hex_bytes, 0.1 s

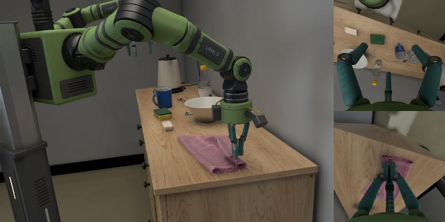R 166 340 746, 0 100 -1, -55 -1 -84, 7. L -139 106 1361, 0 100 0, -80 0 60, 102. Camera 1197, -2 27 96, 100 8 0

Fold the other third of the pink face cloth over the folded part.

7CD83884A8088117C0F30800800800800800800000
